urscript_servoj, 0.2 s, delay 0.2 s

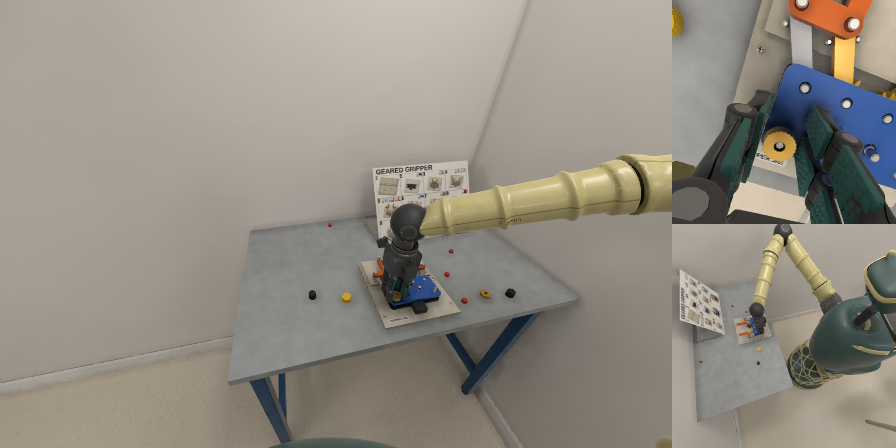R joints 128 43 51 129 105 65 54, 564 -147 62, 0 0 -100, 32 -95 0, 32. Torso joints 560. Base. Camera 139 3 576, 82 3 -57, 4 -100 0
servoj([2.2325, 0.7573, 0.8856, 2.2476, 1.8360, 1.1389, 0.9442])
rq_move(182)
set_torso([0.560])
set_base([0.000, 0.000, 0.0000])

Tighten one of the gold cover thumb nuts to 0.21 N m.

servoj([2.1783, 0.7755, 0.9564, 2.2574, 1.8151, 1.1851, 0.1640])
set_torso([0.559])
set_base([0.000, 0.000, -0.0003])
